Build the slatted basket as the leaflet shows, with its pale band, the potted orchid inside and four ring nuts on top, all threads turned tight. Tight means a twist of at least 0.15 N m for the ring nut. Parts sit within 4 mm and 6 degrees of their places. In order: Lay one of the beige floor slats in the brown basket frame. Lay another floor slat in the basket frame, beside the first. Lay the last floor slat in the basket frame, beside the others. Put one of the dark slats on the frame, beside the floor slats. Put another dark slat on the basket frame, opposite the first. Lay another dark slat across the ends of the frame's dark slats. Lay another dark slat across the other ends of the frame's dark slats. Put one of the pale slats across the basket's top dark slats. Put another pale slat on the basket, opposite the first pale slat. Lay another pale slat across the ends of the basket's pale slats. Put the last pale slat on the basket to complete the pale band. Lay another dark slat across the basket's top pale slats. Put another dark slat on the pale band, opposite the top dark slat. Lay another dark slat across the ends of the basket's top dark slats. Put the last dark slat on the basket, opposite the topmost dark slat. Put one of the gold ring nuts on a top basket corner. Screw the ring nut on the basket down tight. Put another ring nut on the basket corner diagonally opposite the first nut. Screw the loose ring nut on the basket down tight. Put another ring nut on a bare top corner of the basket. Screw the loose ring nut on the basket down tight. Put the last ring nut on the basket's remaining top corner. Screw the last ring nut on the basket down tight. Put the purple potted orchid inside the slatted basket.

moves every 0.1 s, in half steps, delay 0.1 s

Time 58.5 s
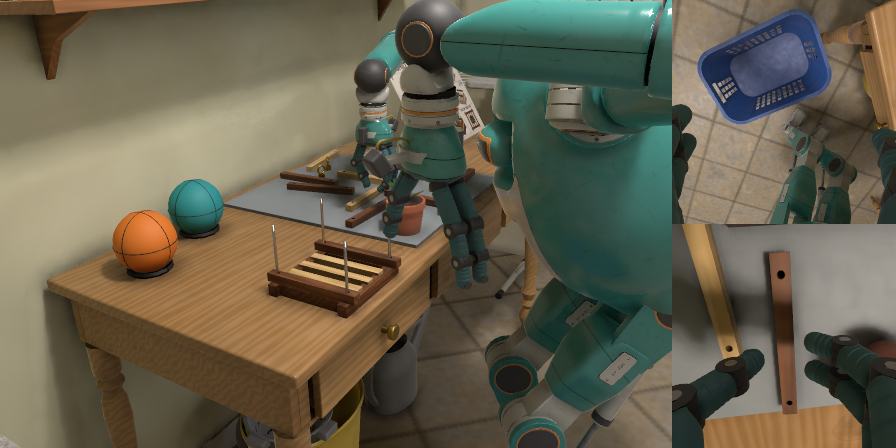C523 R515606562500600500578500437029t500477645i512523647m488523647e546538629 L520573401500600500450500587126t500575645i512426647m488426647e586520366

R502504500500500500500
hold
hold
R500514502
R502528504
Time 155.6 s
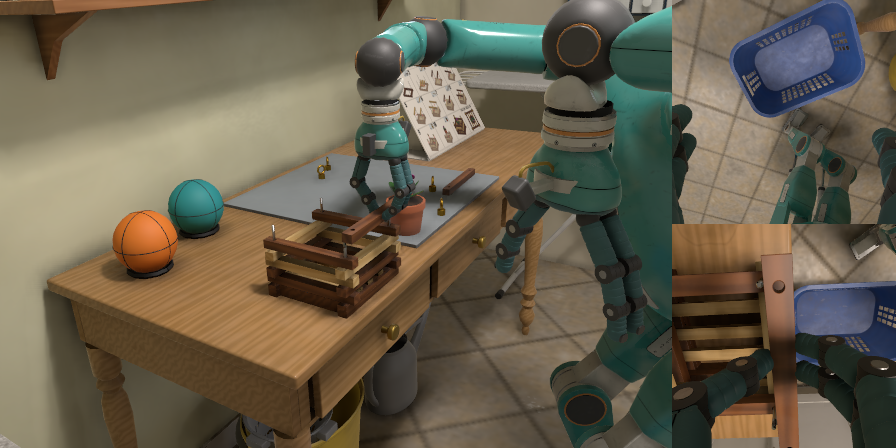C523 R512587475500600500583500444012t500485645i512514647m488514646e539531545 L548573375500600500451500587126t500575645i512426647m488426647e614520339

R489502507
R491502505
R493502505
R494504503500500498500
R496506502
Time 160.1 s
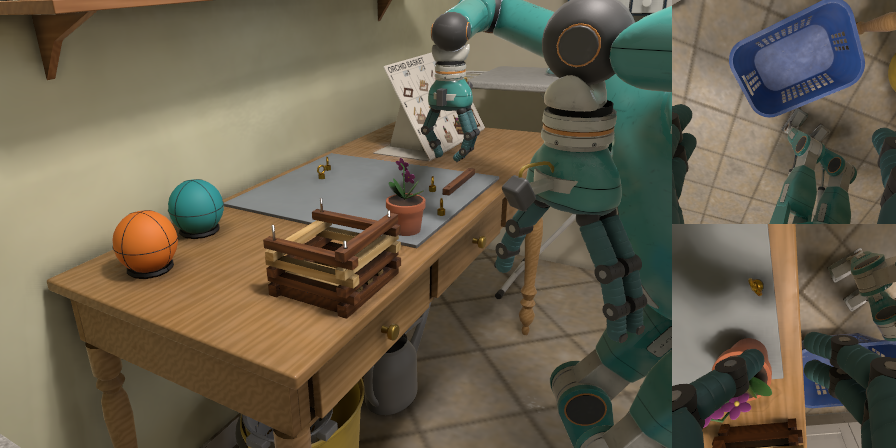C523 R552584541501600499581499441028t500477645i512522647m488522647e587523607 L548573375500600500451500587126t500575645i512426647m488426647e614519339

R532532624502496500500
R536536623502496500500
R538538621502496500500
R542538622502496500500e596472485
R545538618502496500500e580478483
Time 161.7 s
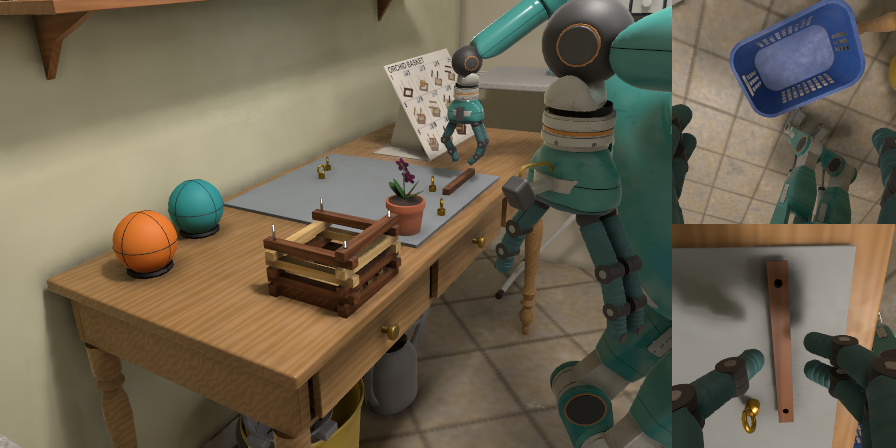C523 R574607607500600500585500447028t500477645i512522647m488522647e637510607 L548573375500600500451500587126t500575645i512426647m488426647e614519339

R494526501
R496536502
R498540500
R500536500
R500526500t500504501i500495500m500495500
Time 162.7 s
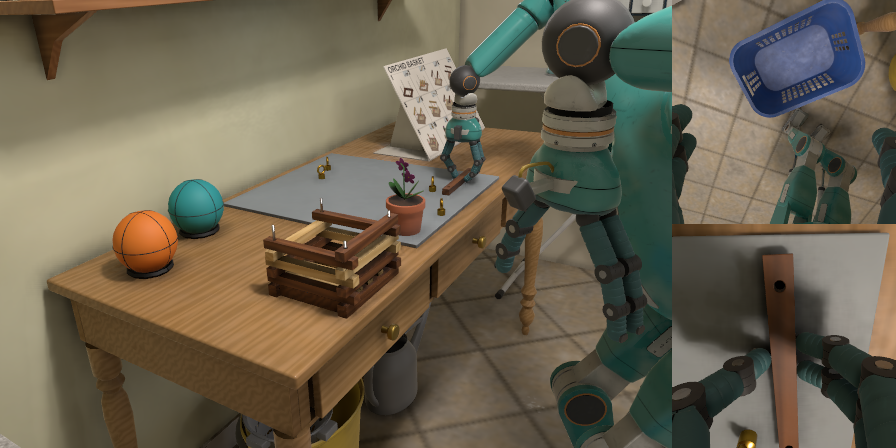C523 R573619607500600500585500447016t500482646i512516647m488516647e630513610 L548573375500600500451500587126t500575645i512426647m488426647e614519339

Rt500509496i500493497m500493497
R500500500t500518491i500486494m500487494
R500492500t500524487i500482491m500482491
R498478498t500523488
R493458493t500523489i500481492m500482492
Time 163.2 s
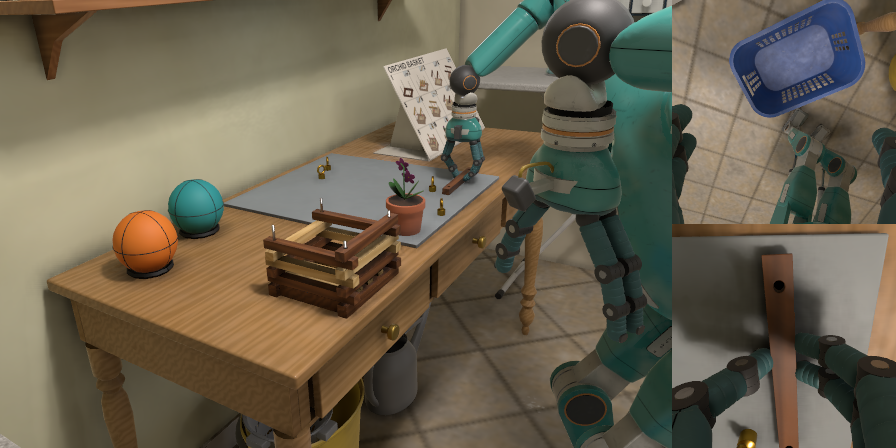C523 R573618607500600500585500447012t500485645i512514647m488514647e630512609 L548573375500600500451500587126t500575645i512426647m488426647e614519339

R482444486500502500500e521498494
R460440465
R436440442500502500500
R420444426500502500500
R411446419500502500500
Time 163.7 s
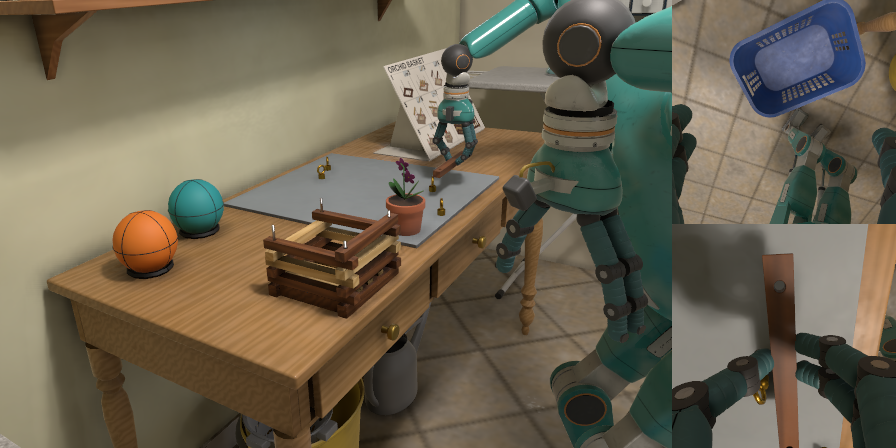C523 R565604600500600500584500446012t500485645i512514647m488514646e631513609 L548573375500600500451500587126t500575645i512426647m488426647e614520339

R407448417500502500500
R407450415500504500500
R409452413
R409452413e385524485
R410456411e382518472
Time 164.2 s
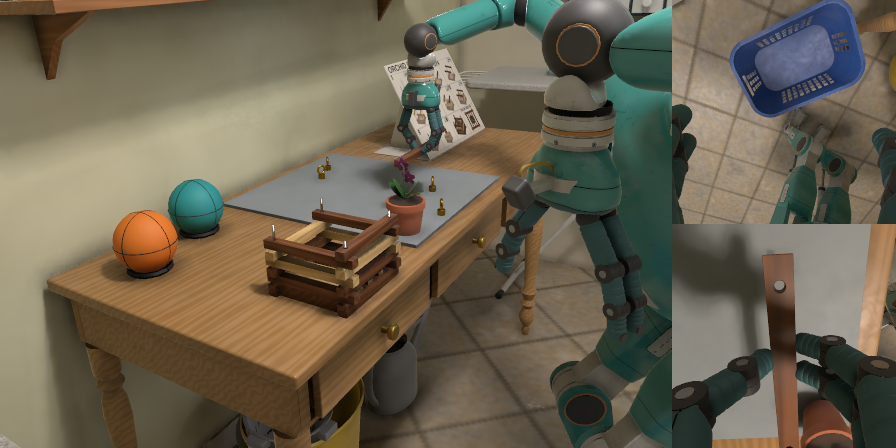C523 R540590577500600500583500444012t500485645i512514647m488514646e606521612 L548573375500600500451500587126t500575645i512426647m488426647e614520339

R410458407500502502500e380514458
R414466404e385514449
R417472400e389510437
R422482394e396508428
R426490389e399510416
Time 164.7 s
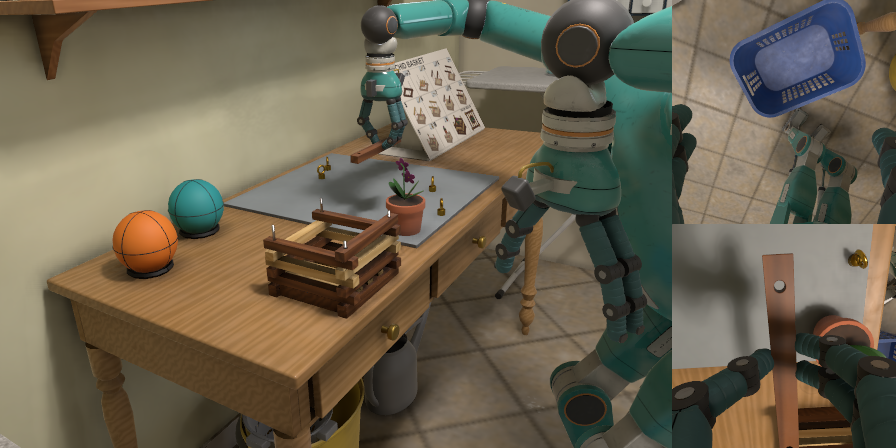C523 R517579552500600500582500443012t500485645i512514647m488514646e574525600 L548573375500600500451500587126t500575645i512426647m488426647e614520339

R428498387e410506409
R433506386
R435510384500498502500
R439518384
R440516390500498502500
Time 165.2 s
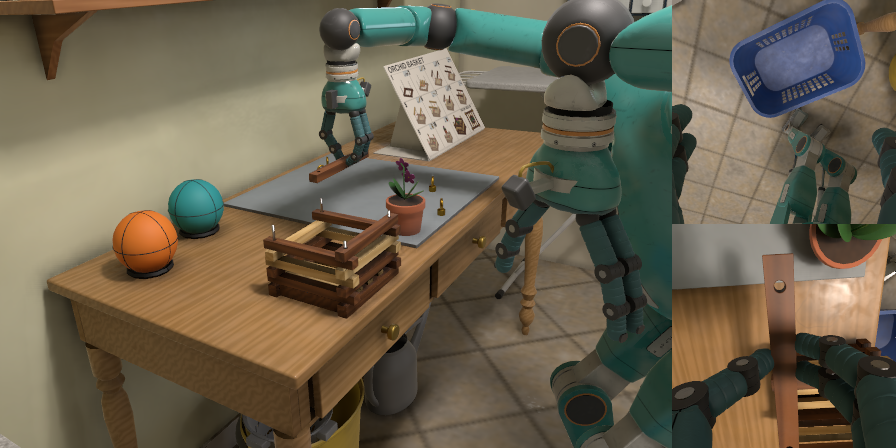C523 R498579521501600500582499443012t500485645i512514647m488514646e549528574 L548573375500600500451500587126t500575645i512426647m488426647e614519339

R445518397e460506389
R457522417
R467522438500498504500
R478522463
R488518481
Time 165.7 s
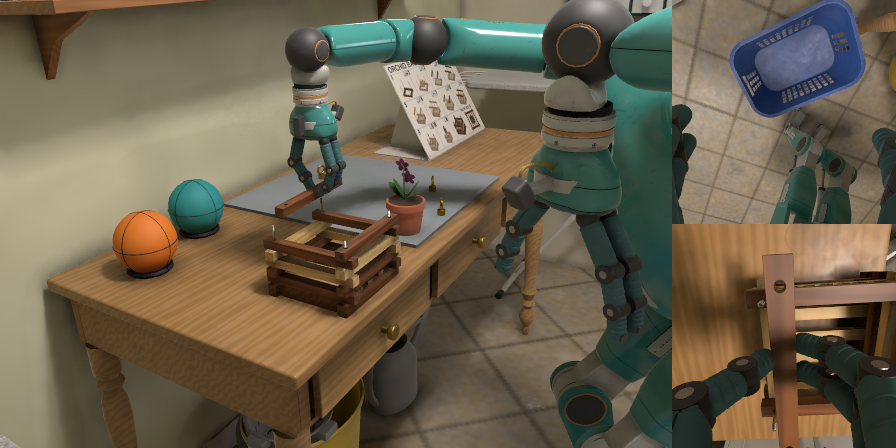C523 R485584496501600500583499444012t500485645i512514647m488514646e539531547 L548573375500600500451500587126t500575645i512426647m488426647e614519339

hold
hold
hold
hold
hold
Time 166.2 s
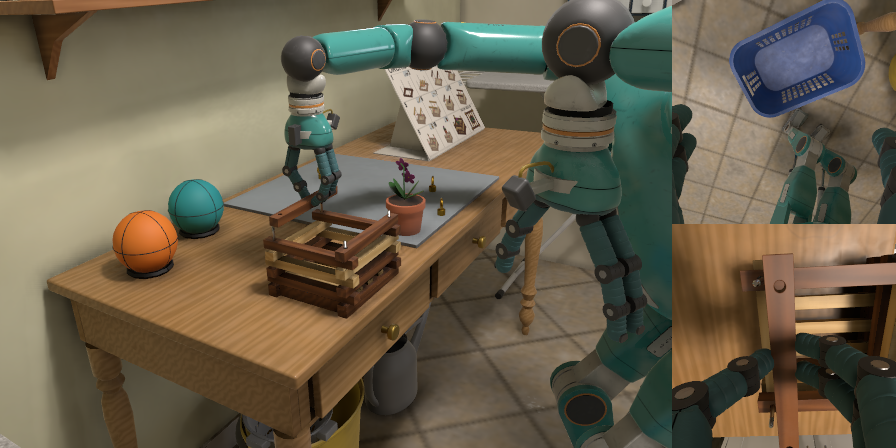C523 R483586494500600500583500445012t500485645i512514647m488514646e539532544 L548573375500600500451500587126t500575645i512426647m488426647e614519339

R496500504
R491502507500500498500
R491502507
R491500507498500498500
R491500507498500498500
R491502507
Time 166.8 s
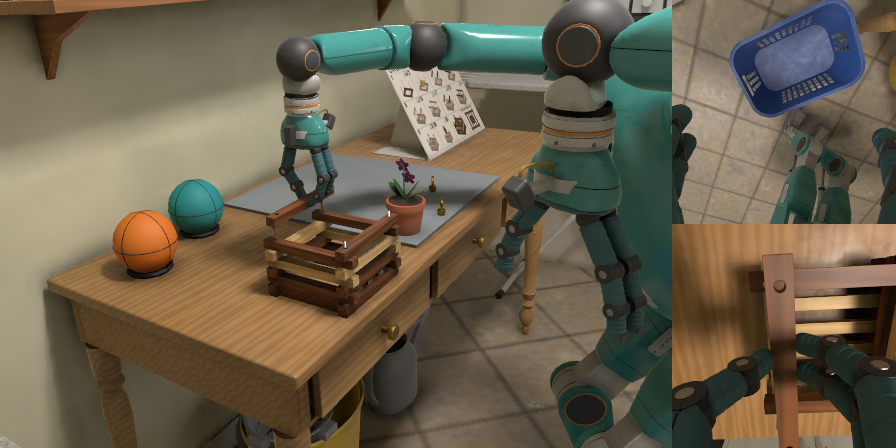C523 R481587495501600499583499445012t500485645i512514647m488514646e539533543 L548573375500600500451500587126t500575645i512426647m488426647e614519339

R491502505498500498500
R493502505
R496506502
R500510500
R500512500
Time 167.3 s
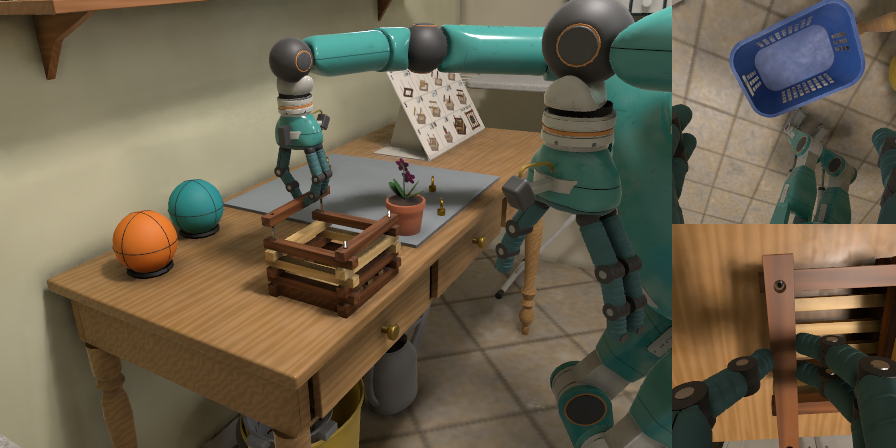C523 R480587497503600498583497445012t500485645i512514647m488514646e538534542 L548573375500600500451500587126t500575645i512426647m488426647e614519339

R500512500
R500512500
R500512500
R500510500
R500510500
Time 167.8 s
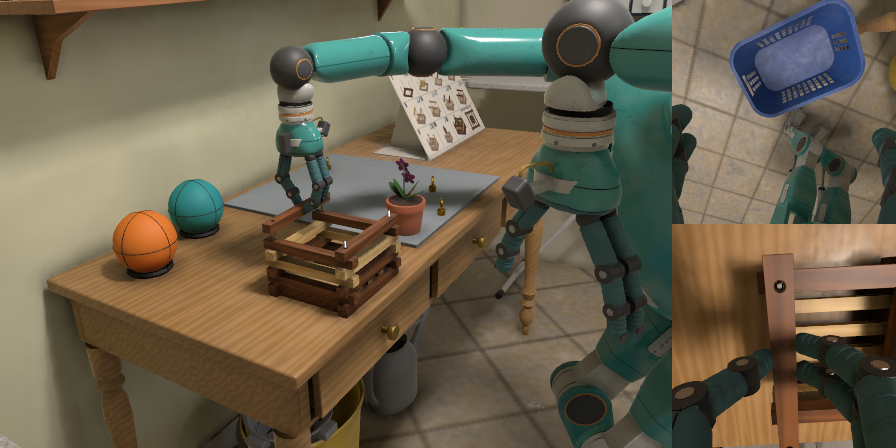C523 R479591497503600498583497445012t500485645i512514647m488514646e538535542 L548573375500600500451500587126t500575645i512426647m488426647e614519339

hold
hold
R500500498
hold
hold
R500504502
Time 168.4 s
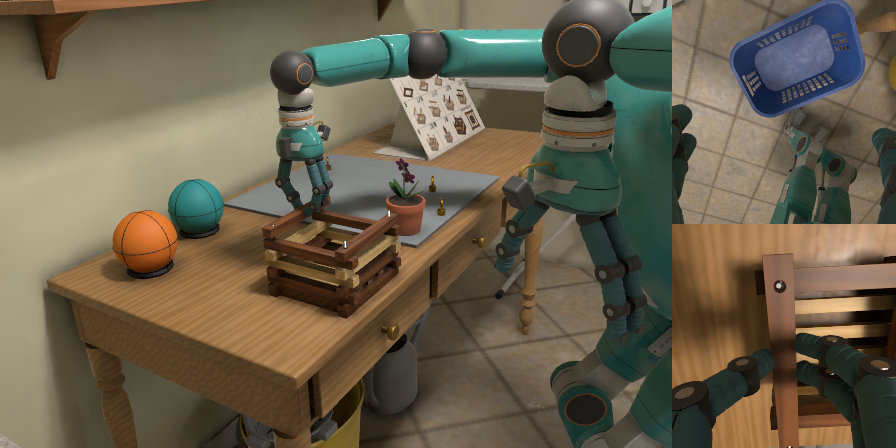C523 R479592496503600498583497445012t500485645i512514647m488514646e538536542 L548573375500600500451500587126t500575645i512426647m488426647e614519339

R500508502
R500510500
R500512498t500518492i500484493m500485494
R500512500t500507498i500494498m500494498
R500508500t500499500i500501500m500501500
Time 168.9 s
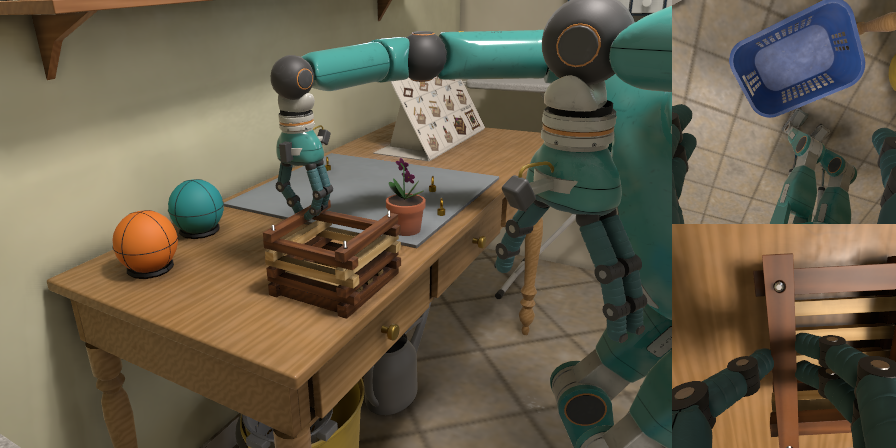C523 R479595496503600498583497445012t500485645i512514647m488514647e538537542 L548573375500600500451500587126t500575645i512426647m488426647e614519339

Rt500498500i500502500m500502500
R500502500t500497500i500503500m500503500
Rt500497500i500504500m500504500
Rt500494500i500506500m500506500
Rt500496500
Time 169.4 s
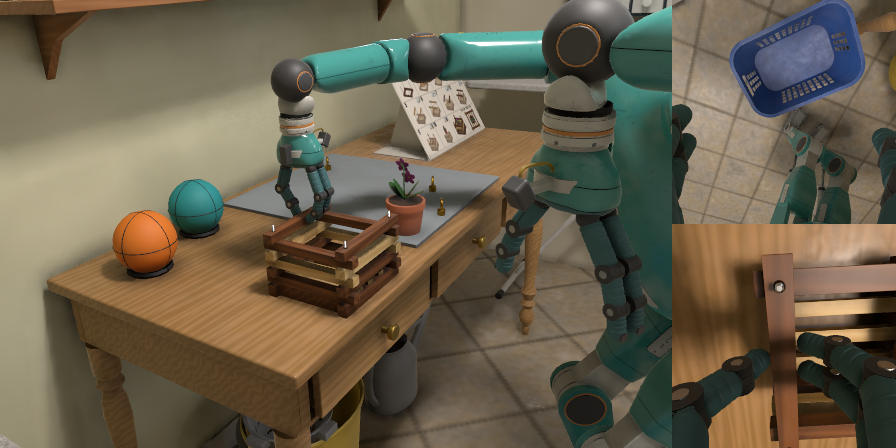C523 R479595497503600498583497445021t500480646i512518647m488519647e538538542 L548573375500600500451500587126t500575645i512426647m488426647e614519339

Rt500497500
R500498500t500505500i500494500m500495500
R500490500i500494500
R502478502t500505500
R506464515t500506498i500495498m500496498
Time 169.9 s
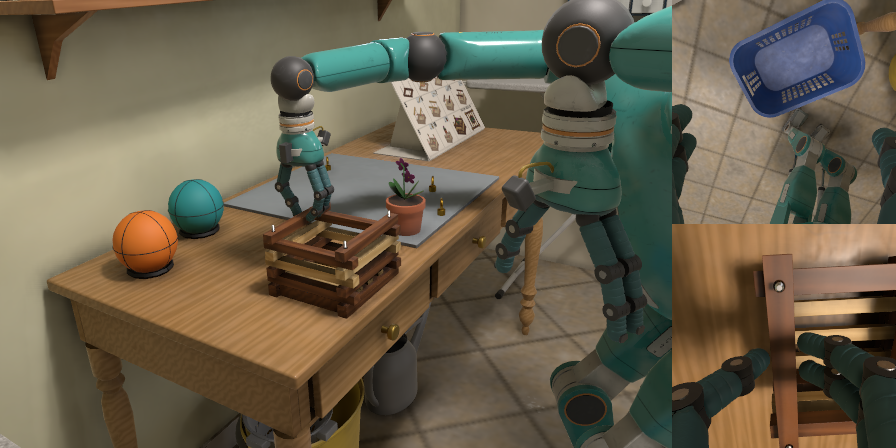C523 R479595497503600498583497445020t500481646i512518647m488518647e538538542 L548573375500600500451500587126t500575645i512426647m488426647e614519339

R512458532500498500500t500501500i500499500m500498500
R525464563500494500500e514474574
R538480591500492500500m500500501e524480603
R545492612500490500500e537490619
R551500621500488498500e549496618
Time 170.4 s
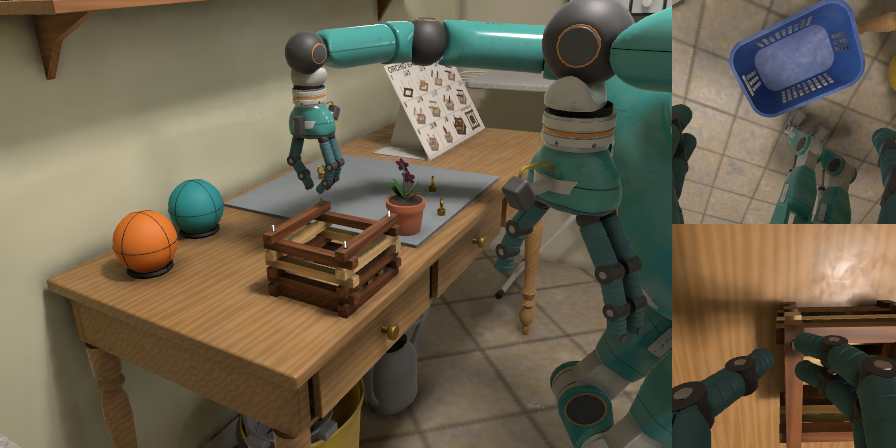C523 R486586512502600498586498449015t500483646i512516647m488515647e542532557 L548573375500600500451500587126t500575645i512426647m488426647e614519339

R554504623500488498500e559494614
R557506619500488500500
R563512618500488498500
R569514615500488498500
R576518607500488500500
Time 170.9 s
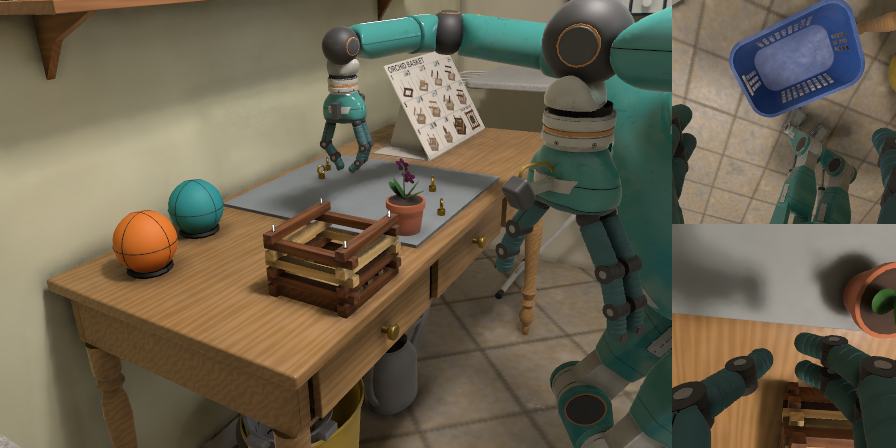C523 R502588545501600499591498459015t500483646i512516647m488515647e559531588 L548573375500600500451500587126t500575645i512426647m488426647e614519339

R583522602500488500500
R589526597500488498500
R594528591500486498500
R597530586500486500500
R599532584500486500500
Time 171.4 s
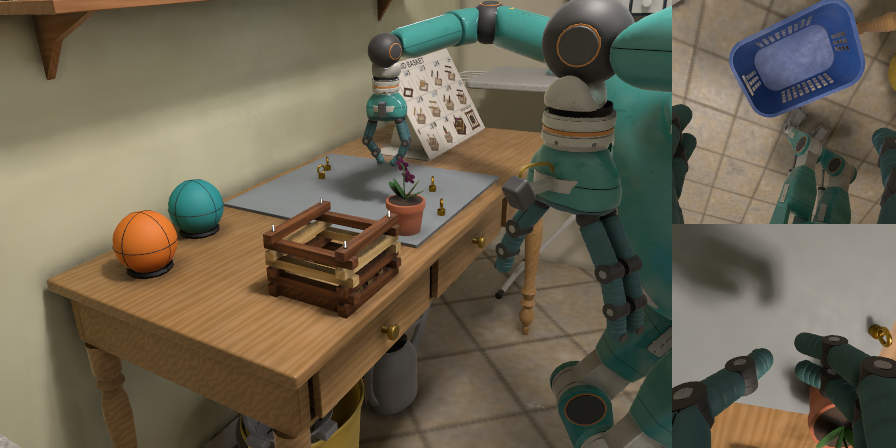C523 R525595571500600500595499470015t500483646i512516647m488515647e586529608 L548573375500600500451500587126t500575645i512426647m488426647e614519339

R596534579500488500500
R587532570500488500500
R570530558500490500500
R553530544500494498500
R533526526500496498500
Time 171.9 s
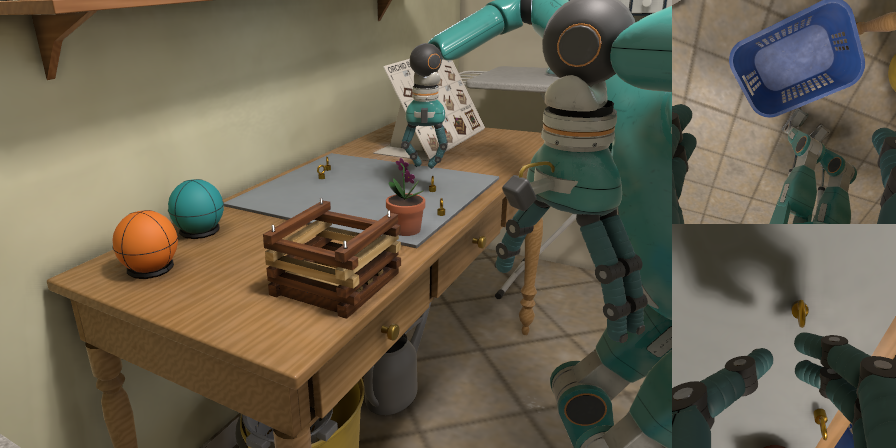C523 R548603590500600500598500480015t500483646i512516647m488515647e613520612 L548573375500600500451500587126t500575645i512426647m488426647e614519339

R517520514
R507510505
hold
R500500500
hold
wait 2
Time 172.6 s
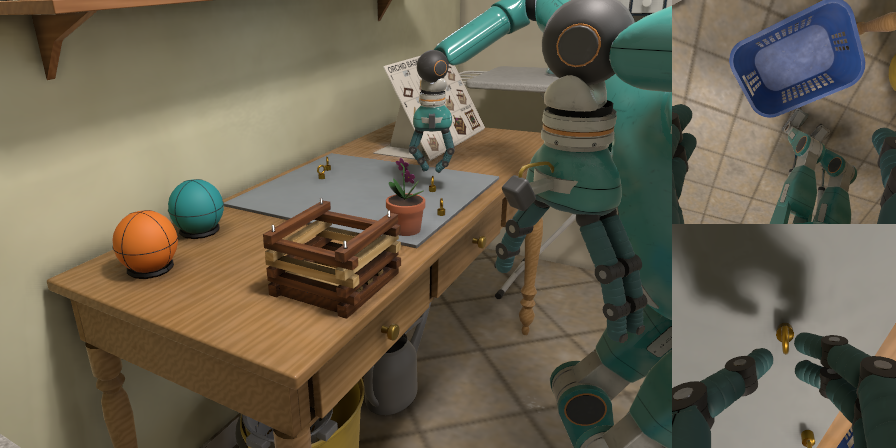C523 R551607593500600500598500481015t500483646i512516647m488515647e617518612 L548573375500600500451500587126t500575645i512426647m488426647e614519339

R502510500500494500500
R504522500500490500500
R504530500
R502530500
R502526500
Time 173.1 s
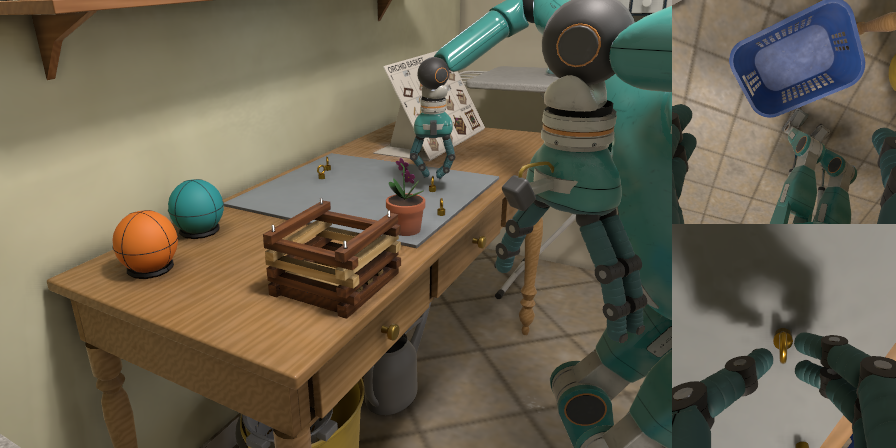C523 R552612593500600500599500486015t500483646i512516647m488515647e615519612 L548573375500600500451500587126t500575645i512426647m488426647e614519339

R500518500t500505500i500495500m500495500
R500512500i500494500
R500506500t500505500i500494500m500494500
Rt500505500i500494500m500494500
Rt500505500i500494500m500494500
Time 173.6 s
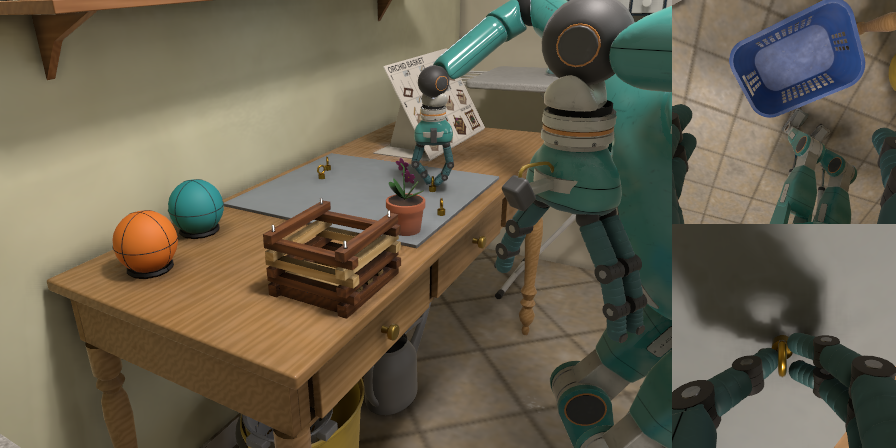C523 R552616593500600500599500486004t500488646i512510647m488510647e614521613 L548573375500600500451500587126t500575645i512426647m488426647e614519339

Rt500505500i500495500m500495500
Rt500505498i500496498m500496498
Rt500513492i500490494m500490494
Rt500521487i500484491m500484491
Rt500521487i500483491m500484491
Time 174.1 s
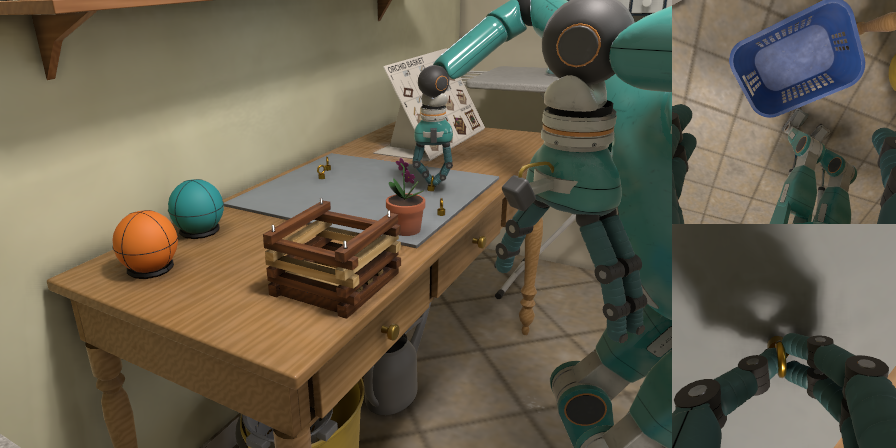C523 R552615593500600500599500486000t500493645i512506646m488506646e614521613 L548573375500600500451500587126t500575645i512426647m488426647e614519339

R500492500i500483491m500483491
R500480500500498500500t500519489
R494462497i500483491
R487448488500498500500
R465442468500492500500
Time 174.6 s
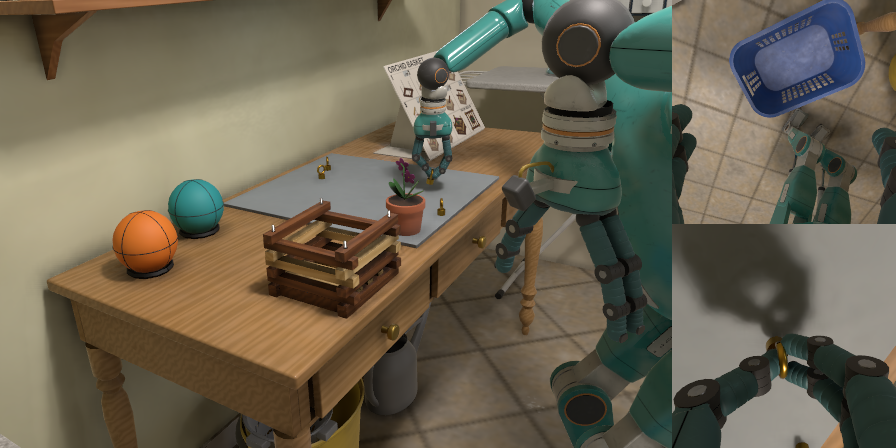C523 R551610592500600500599500487000t500494644i512506646m488506646e615519612 L548573375500600500451500587126t500575645i512426647m488426647e614519339

R444446447500488500500
R426450429500484500500
R417452420500482500500e407528489
R413454415500482500500e396520478
R413456414500482500500e395520470
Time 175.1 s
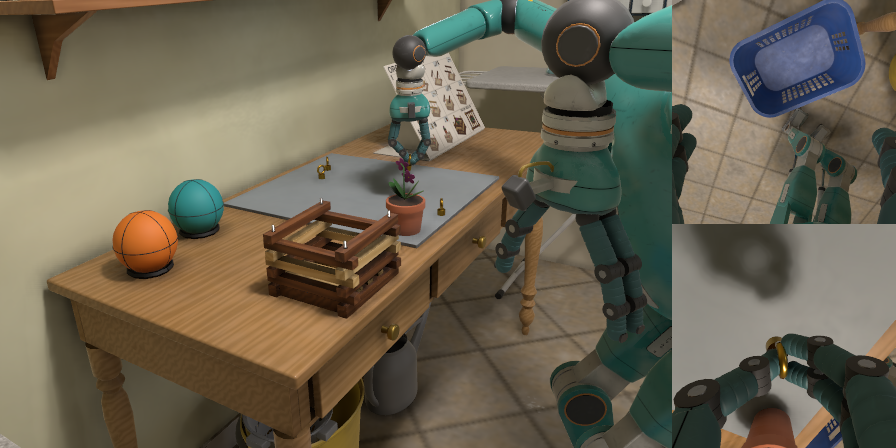C523 R534595576500600500600500500000t500494644i512506646m488506646e601524612 L548573375500600500451500587126t500575645i512426647m488426647e614519339

R416460412500480500500
R418460412500480500500
R420464408500482502500
R423468402500484502500
R429474397500484500500e408502421
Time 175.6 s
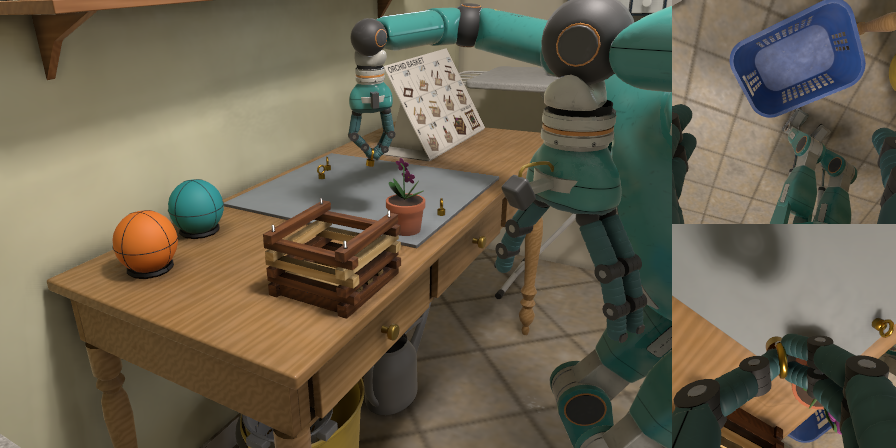C523 R512584551500600500598500518000t500494644i512506646m488506646e573529600 L548573375500600500451500587126t500575645i512426647m488426647e614520339

R436482392500486500500e414498412
R443488387502488502500e426498409
R449494385502488502500t500518490
R454496390500490502500
R461502401500490502500
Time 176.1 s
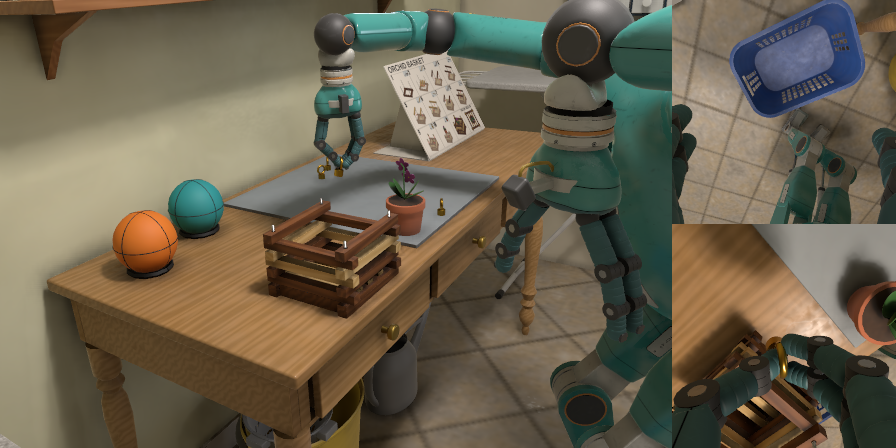C523 R496580521501600500595499530000t500494644i512506646m488506646e550529576 L548573375500600500451500587126t500575645i512426647m488426647e614519339

R467504418500492502500
R475510439500494502500
R484514462
R492514481
R499510494
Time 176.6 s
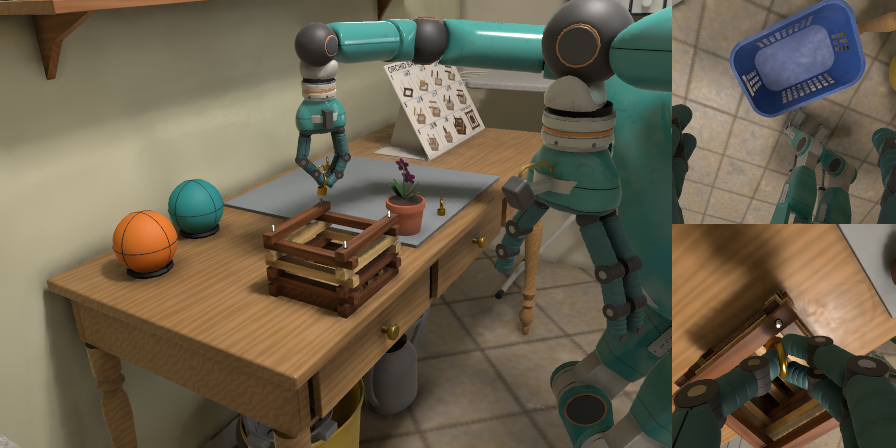C523 R489583504500600500594500535000t500494644i512506646m488506646e541532557 L548573375500600500451500587126t500575645i512426647m488426647e614519339

hold
hold
hold
R498500502500500498500
R497502506503500492500
R495502509505500489500
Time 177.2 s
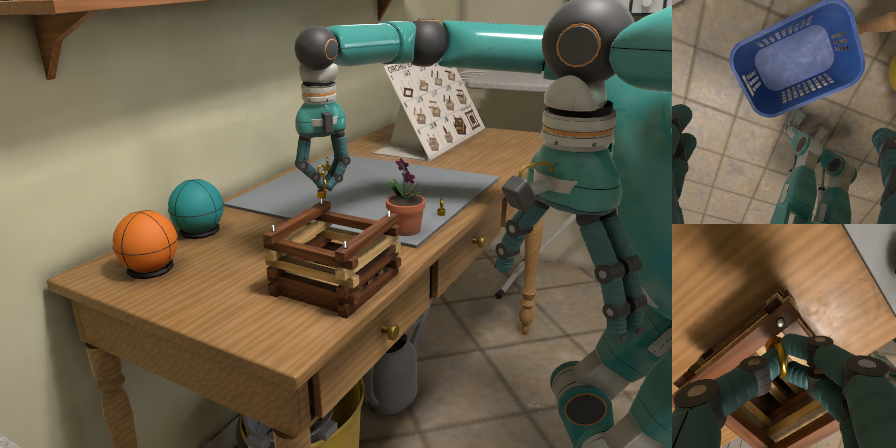C523 R488584504500600500594500535000t500494644i512506646m488506646e541532556 L548573375500600500451500587126t500575645i512426647m488426647e614519339

R495502509507500489500
R495500509507500489500
R495500509507500489500
R495502509507500489500
R497504508507500491500
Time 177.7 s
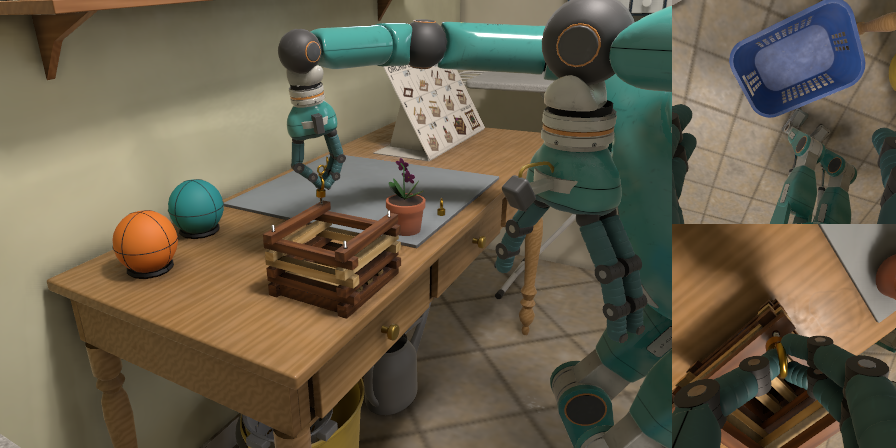C523 R487584506511599506593487534000t500494644i512506646m488506646e540533549 L548573375500600500451500587126t500575645i512426647m488426647e614519339

R498506504
R500510500
R500512500
R500512500
R500512500
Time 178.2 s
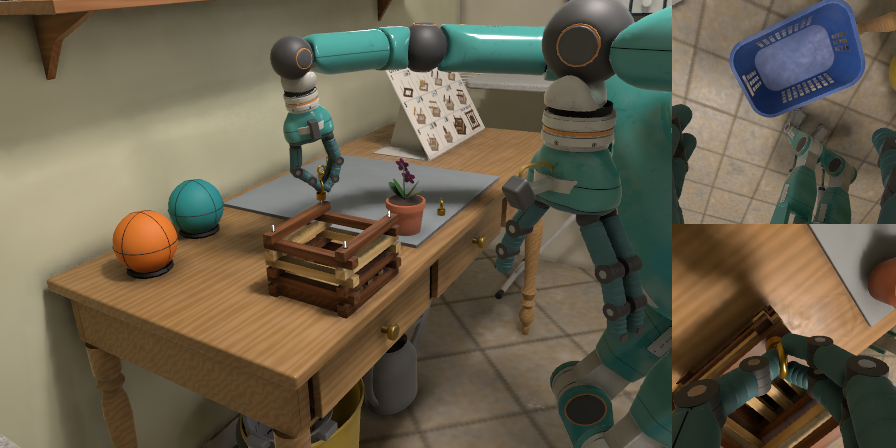C523 R487586507515598509592483534000t500494644i512506646m488506646e539534545 L548573375500600500451500587126t500575645i512426647m488426647e614519339

R500508500
hold
R500500500t500517491i500482491m500482491
hold
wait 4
R500500500500550502500
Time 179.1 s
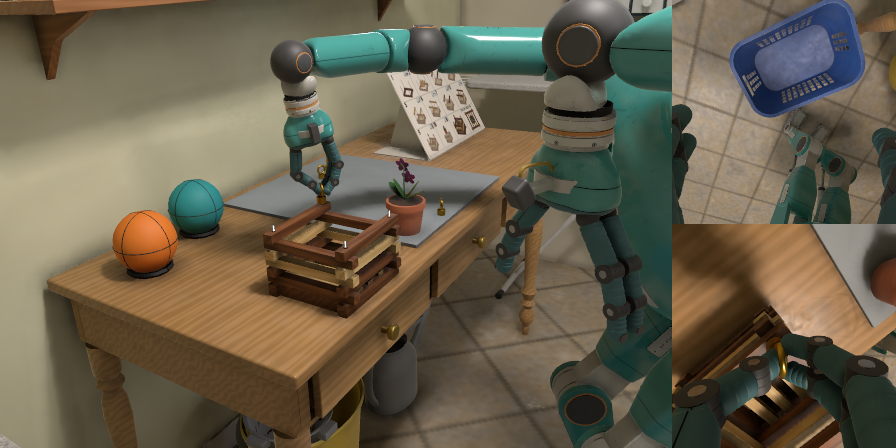C523 R487588507515598509592483534000t500494644i512506646m488506646e539535546 L548573375500600500451500587126t500575645i512426647m488426647e614519339

R500500500500598504500
R498502500499618506500e505504531
R498502498499620506500
R498502498501620506500
R498502498502620504500e511498542
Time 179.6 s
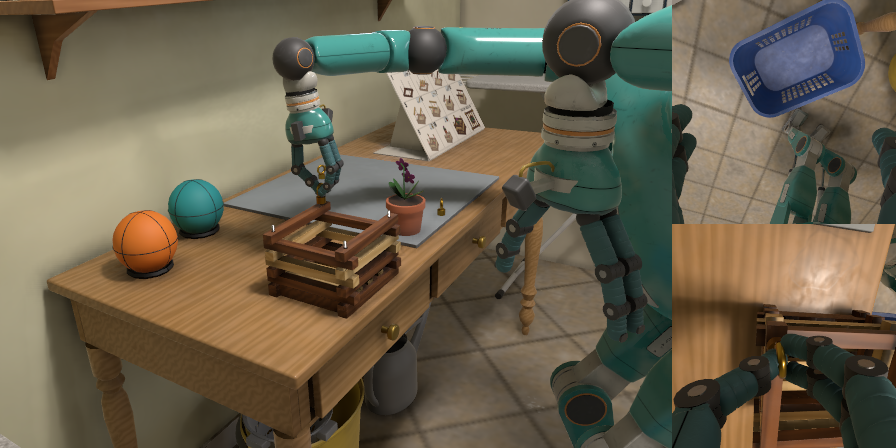C523 R487588507514599494584485448000t500494644i512506646m488506646e540536552 L548573375500600500451500587126t500575645i512426647m488426647e614519339

R498502498504620504500
R498502498504622504500
R498502500504622502500e509492527
R498502500504622502500
R498500500504620500500
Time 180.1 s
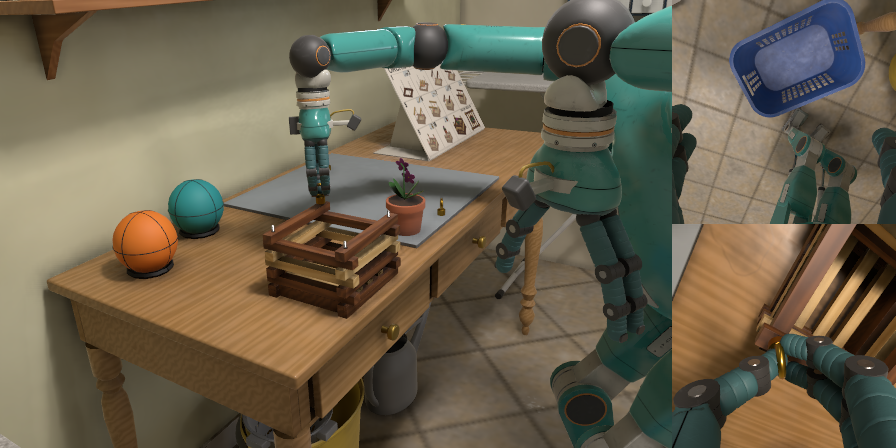C523 R486588507500599488489488401000t500494644i512505646m488506646e543535561 L548573375500600500451500587126t500575645i512426647m488426647e614519339

R498500502504620498500
R498500502504620498500e500484496
R498500502504622498500
R498500504502622498500
R500500504502620496500e496488483
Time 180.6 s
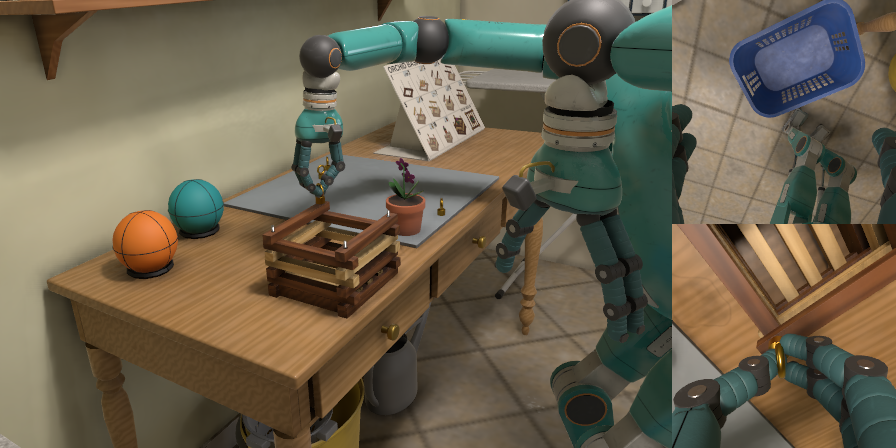C523 R486588507492600496406491467000t500493644i512505646m488506646e543532562 L548573375500600500451500587126t500575645i512426647m488426647e614519339

R500500504500620496500
R500500504500622496500
R502500504498622498500
R502500504498620498500m500481490e495496487
R504500502496620498500
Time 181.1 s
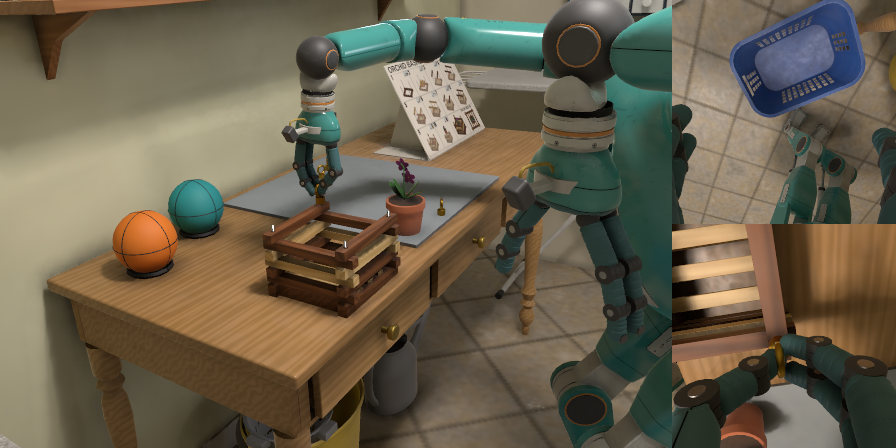C523 R486588508495600503429495570000t500493644i512505646m488506646e542531559 L548573375500600500451500587126t500575645i512426647m488426647e614519339

R504500502496620498500e499494494
R504500500496620500500
R504500500496614502500t500514493i500487494m500486493
R502500500496580502500t500505498i500496498m500495498
R502500498496542500500t500499500i500501500m500501500
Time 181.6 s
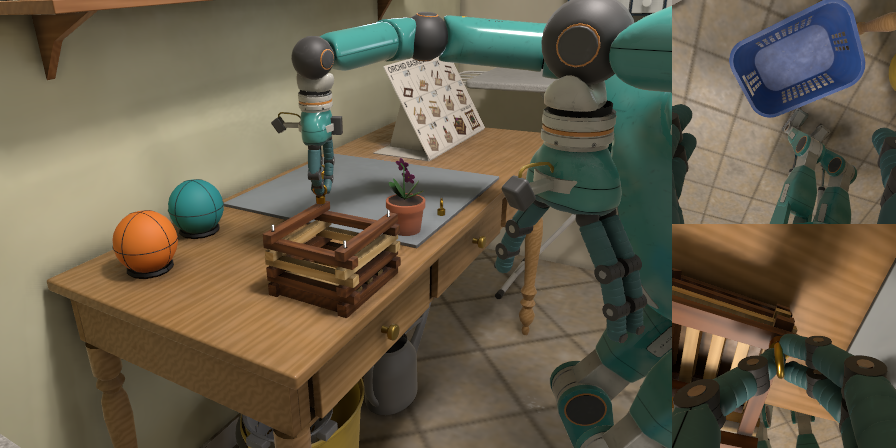C523 R487588508500600502520498598000t500492645i512505646m488505646e542530557 L548573375500600500451500587126t500575645i512426647m488426647e614519339

R500500498498522500500t500499500i500502500m500502500e502494500
R500502498498518500500t500498499i500503500m500503500
R500500500500518500500t500497500i500504500m500503500
R500502500500518500500t500490500i500510501m500510500
R500500498500518502500t500492501m500509500
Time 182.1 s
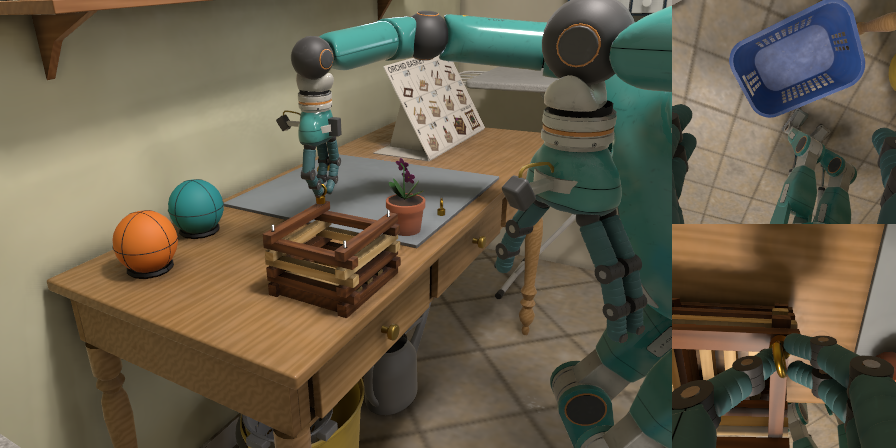C523 R487588508501600501547499588004t500488645i512509646m488510647e542529558 L548573375500600500451500587126t500575645i512426647m488426647e614519339

R502500496500518502500t500495500i500507500m500506500e502472496
R502500498500518500500e508434485
R502500498498516498500e512410469
R500498504498518500500e515408459 Le500502500
R497496508500520502500e516428464
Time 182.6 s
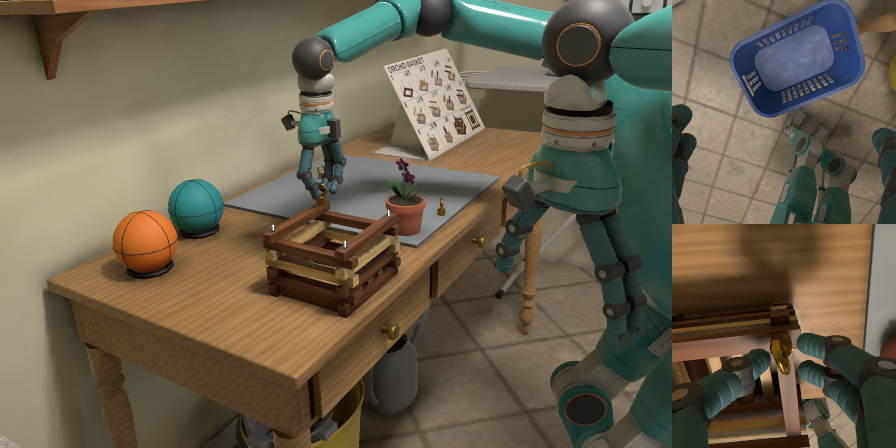C523 R487588507501600500560499580019t500481645i512517646m488518647e543518554 L548573375500600500451500587126t500575645i512426647m488426647e614519339

R497496508500518502500e511454471
hold
R500502502500498500500
R500496500500486500500
R500490500500468500500
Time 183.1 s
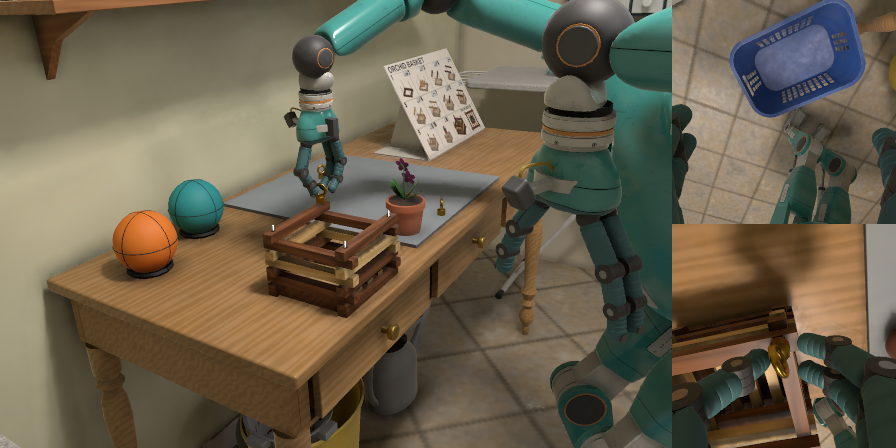C523 R487588508500600500567500574019t500481645i512518646m488518647e546507548 L548573375500600500451500587126t500575645i512426647m488426647e614520339

R498474502500438498500
R498468502500412498500e499502508
R496478502500394498500e499506508
R496490500500384498500e497512508
R496498498500380498500
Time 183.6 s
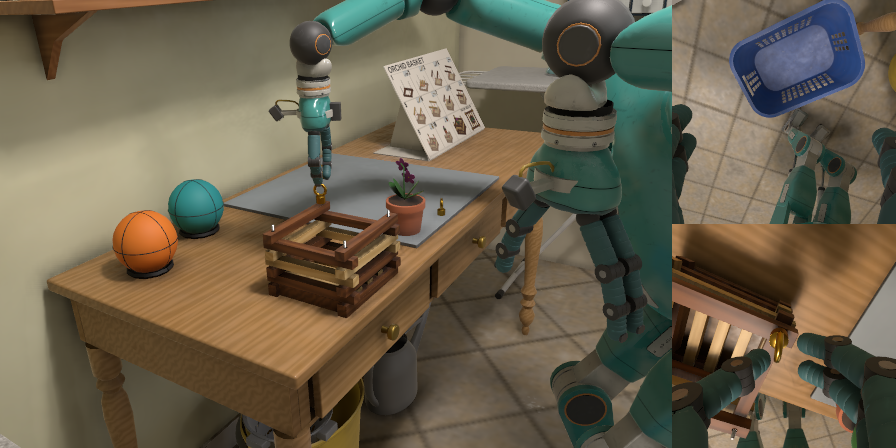C523 R486582508500600500500500600019t500481645i512518646m488518647e546508550 L548573375500600500451500587126t500575645i512426647m488426647e614519339

R496502496500380498500
R498502498500380498500
R498500498500380500500
R498500496500378500500e497516508
R500500496500378498500
